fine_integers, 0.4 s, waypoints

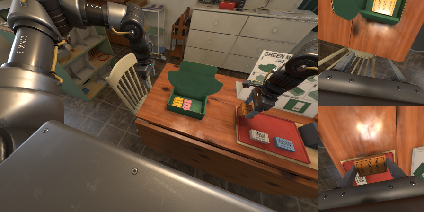R 557 -297 868, 1 -1 -100, 100 -1 1, 79. L 547 235 911, 13 -9 -99, -99 -1 -13, 87. Base. Head 20 55. Camera 119 24 1320, 54 20 -81, 34 -94 0
55705,-29682,86793,22210,22059,40,7938,54667,23482,91104,-21987,21892,-2378,8679,0,0,0,3509,9518

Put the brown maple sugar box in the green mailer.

53894,-15101,86847,22171,22199,79,7379,54633,23545,91086,-21992,21891,-2392,8679,-6,0,0,3510,9519
